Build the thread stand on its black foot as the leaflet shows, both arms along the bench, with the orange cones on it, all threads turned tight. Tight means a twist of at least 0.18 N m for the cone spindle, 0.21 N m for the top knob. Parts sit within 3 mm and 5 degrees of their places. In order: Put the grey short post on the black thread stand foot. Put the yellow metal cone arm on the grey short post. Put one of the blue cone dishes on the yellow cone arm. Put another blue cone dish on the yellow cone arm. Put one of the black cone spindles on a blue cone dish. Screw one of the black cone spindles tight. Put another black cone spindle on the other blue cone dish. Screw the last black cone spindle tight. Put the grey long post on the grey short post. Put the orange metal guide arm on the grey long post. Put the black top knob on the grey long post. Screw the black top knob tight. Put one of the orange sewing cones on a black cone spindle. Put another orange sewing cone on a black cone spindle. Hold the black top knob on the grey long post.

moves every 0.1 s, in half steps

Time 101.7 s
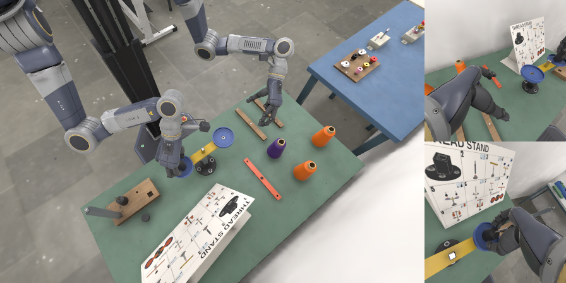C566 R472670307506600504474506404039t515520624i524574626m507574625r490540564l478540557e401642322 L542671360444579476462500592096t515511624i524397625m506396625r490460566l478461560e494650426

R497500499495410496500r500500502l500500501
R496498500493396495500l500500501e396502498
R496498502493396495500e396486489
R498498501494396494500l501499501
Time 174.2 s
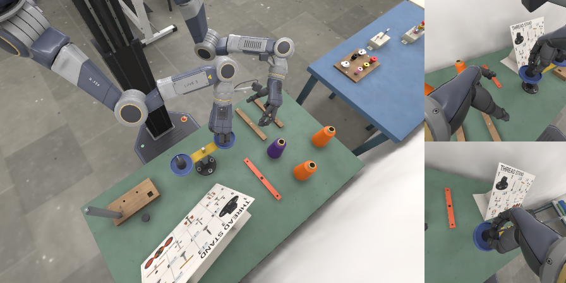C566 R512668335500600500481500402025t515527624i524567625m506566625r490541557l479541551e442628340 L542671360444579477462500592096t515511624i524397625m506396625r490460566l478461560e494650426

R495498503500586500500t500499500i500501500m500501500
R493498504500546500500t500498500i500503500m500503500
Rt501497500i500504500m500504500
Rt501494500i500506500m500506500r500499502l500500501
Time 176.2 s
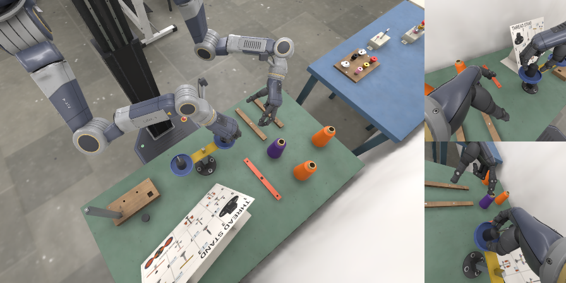C566 R511669335499600499599501487040t515519624i524574625m506574625r491540566l479539559e412636317 L542671360444579476462500592096t515511624i524397625m506396625r490460566l478461560e495650426

R498500496502402499500t500505500i500495500m500495500
R498500496503402501500
R499496498502412499500t500505500i500496500m500495500
R500494500502448499500t500504500i500496500m500495500
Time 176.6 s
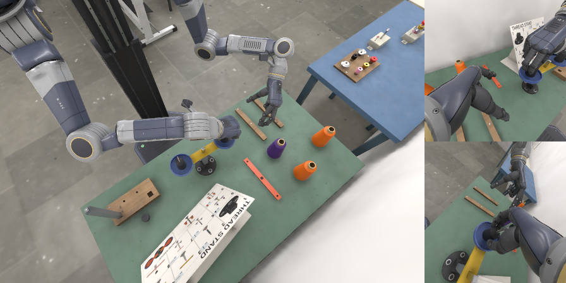C566 R511669334500600499577501564030t515524624i524569625m506569625r491540566l479539559e417628310 L542671360444579477462500592096t515511624i524397625m506396625r490460566l478461560e495650426

R498496501502494499500t500504500i500496500e506490494
R496498502500544500500t500507499m500497499r499500499
R496500500500578500500t501519494i499493497m500492496r500500497l500501498
R497498499502592499500t504530489i498488496m499486494r500500497l501500497
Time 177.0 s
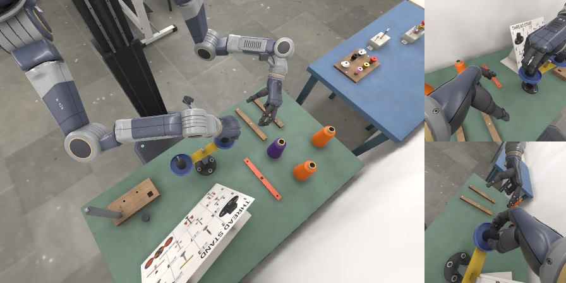C566 R511669334500600499590500543025t514527624i524566625m506567625r490540565l479539559e413630310 L542671360444579476462500592096t515511624i524397625m506396625r490460566l478461560e494650426

R498496501502594499500t504526490r500500497l501501497
R498498501500596500500t504526491i498487497m499485495r500500497l501501497
R500498500498602501500t503525492r500500497
R500498500498606501500t503522493i498488497m500487495r500500497l500500498
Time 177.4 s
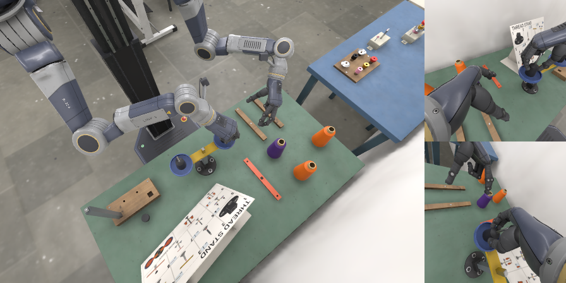C566 R512668334500600500596500470023t515528624i524566625m505567625r490540561l479540555e413637319 L542671360444579477462500592096t515511624i524397625m506396625r490460566l478461560e494650426

R498500501498608501500t503519494i498491497m501490496r500500497l500500498e562496542
R497500499498608501500t502514496i499494498m501492497l500500498
R497498499498610501500t502511497i499496499m500494498r500501498l500501498
R496498502498610501500t501510498m500494498r500501498
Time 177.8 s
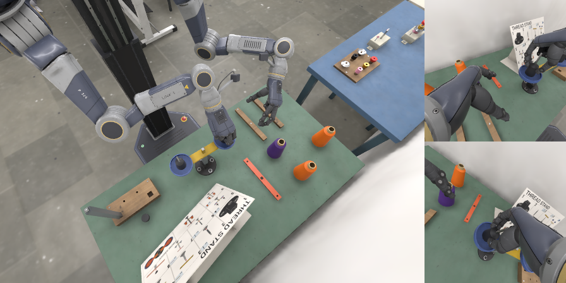C566 R512668334501600500543500410024t515527624i524566625m506567625r490540558l479540552e428635329 L542671360444579477462500592096t515511624i524397625m506396625r490460566l478461560e494650426

R496498502498608501500t501511497l500501499e585456556
R496498502500608500500t501507499i500497500m500496499
R497498499500606500500t500501500i500499500m500499500r500500501l500499501
R496498502500586500500t500499500i500501500m500501500l500499501
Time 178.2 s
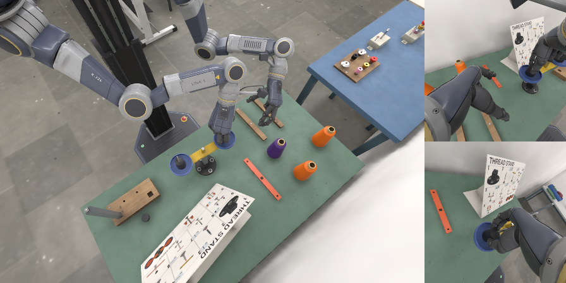C566 R512668334501600500462500408026t515526624i524566625m506567626r491541557l478541552e446624342 L542671360444579477462500592096t515511624i524397625m506396625r490460566l478461560e494650426

R495498503500546500500t500498500i500503500m500503500
R494498501500496500500t501497500i500504500m500504500
R496498497500444500500t501495500i500506500m500505500r500499502l501500501
R496500497500410500500t500496500i500504500r500500503l501499504e441552446
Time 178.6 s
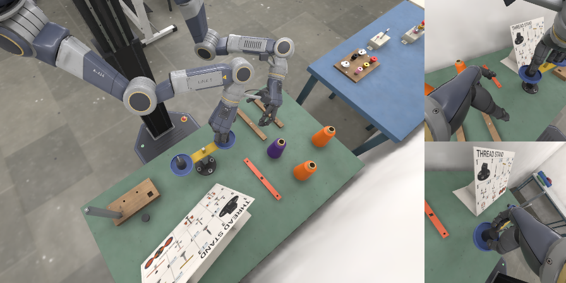C566 R512668334500600500454500411032t515523624i524570625m506571626r491541558l478540552e446624343 L542671360443579476462500592096t515511624i524397625m506396625r490460566l478461560e494650426

R496500500500396500500r500500503l500499503
R496500502500392500500i500501500r500500502
R498498501500392500500r500500502l500500502e420536441
R498498501500392500500
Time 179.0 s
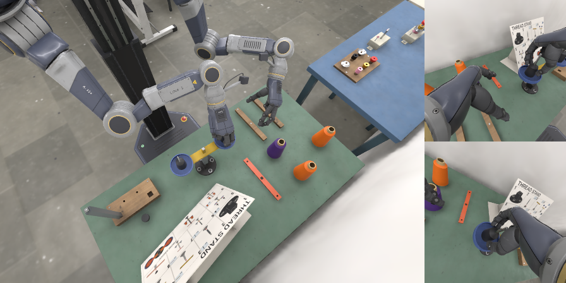C566 R512668334500600500541500409039t515520624i524574626m506574626r491540562l478539556e429635329 L542671360444579476462500592096t515511624i524397625m506396625r490460566l478461560e494650426

R496500502500392500500r499500502
R496498502500392500500r499500502l500500502e428510455
R497498499500394500500r500500502
R499498498502398499500r500500502l500500502
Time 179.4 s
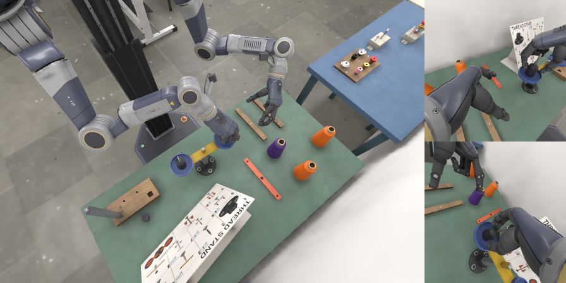C566 R511668335499600499591500460039t515520624i524574626m506574626r490540564l478539558e414637320 L542671360444579476462500592096t515511624i524397625m506396625r490460566l478461560e494650426

R499498498502402499500e482472451
R499498498502406499500t500503500i500497500m500497500r500500501
R498500496502406499500t500505500i500495500m500494500
R499498498503406501500t500505500i500495500
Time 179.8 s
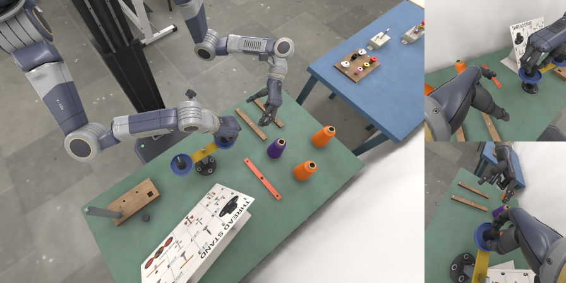C566 R511669335500600499591501542034t515522624i524571626m506571626r490540566l478539560e413630310 L542671360444579476462500592096t515511624i524397625m506396625r490460566l478461560e494650426

R500496500502428499500t500505500i500494500m500495500
R500494500502466499500t500502500i500498500m500499500
Rt501514496i499493498m500493497r500500499l501500499
Rt502527491i498487496m499487495r500500497l501500497
